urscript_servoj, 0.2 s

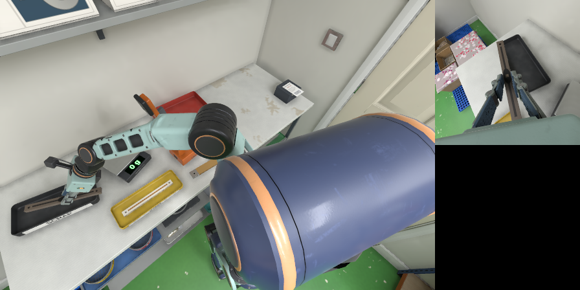R joints -49 33 14 89 28 26 128, 310 641 181, 1 64 -76, 100 -3 0, 21. Torso joints 328. Base. Camera -70 270 873, 52 -23 -82, -32 -94 6
servoj([-0.8577, 0.5724, 0.2416, 1.5614, 0.4821, 0.4460, 2.2417])
rq_move(216)
set_torso([0.328])
set_base([0.000, 0.000, 0.0000])

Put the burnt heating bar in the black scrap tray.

servoj([-0.9042, 0.6922, 0.1925, 1.3739, 0.4573, 0.4906, 2.2802])
rq_move(230)
